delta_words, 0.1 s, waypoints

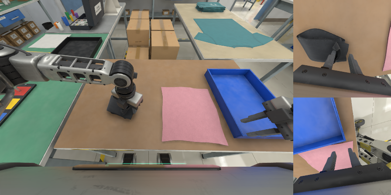R 365 346 113, -28 96 6, -8 4 -100, 38. L -76 401 219, -3 100 1, 88 3 -48, 40. Base. Head 0 55. Camera 1247, 0 82 57, 100 0 0

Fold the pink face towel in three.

R left 1 near 1 tipaway 0 L right 20 up 1 near 11 tipright 1 B500500500 E502499
